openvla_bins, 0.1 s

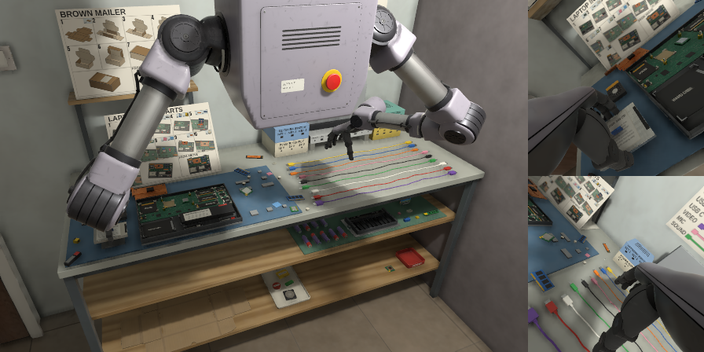R 286 -93 1401, 0 86 52, -58 -42 69, 96, tips 15 -12 123, 26 105 124, 5 106 125, -16 106 122, -40 102 103. L -490 173 1179, 0 86 51, 35 48 -80, 66, tips 15 -6 125, 24 -87 125, 5 -87 125, -14 -87 122, -35 -81 109. Base. Camera 814, 0 -86 -52

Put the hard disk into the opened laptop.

128 128 128 128 128 128 255 128 128 128 128 128 128 128 128 128 128 128 128 128 128 128 138 126 132 128 128 128 135 128 128 128 128 128 128 128 128 128 128 128 128 128 128 128 128 128 128
